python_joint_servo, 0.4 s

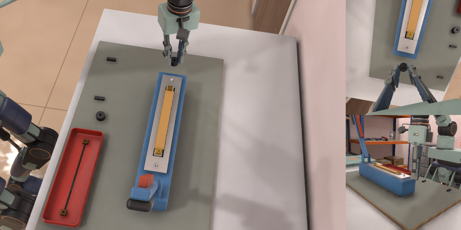R joints 2 52 40 75 -35 65 -76, 590 214 129, 1 0 -100, -88 -47 0, 25. Torso joints 354. Base. Camera 635 -595 988, -2 58 -82, 99 14 7
arm.servo_j([0.037, 0.904, 0.705, 1.313, -0.603, 1.134, -1.327])
arm.gripper.move(0.025)
torso.move(0.354)
base.move(0.000, 0.000, 0.000)

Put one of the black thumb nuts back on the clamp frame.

arm.servo_j([0.187, 0.864, 0.822, 1.388, -0.661, 1.173, -1.865])
arm.gripper.move(0.017)
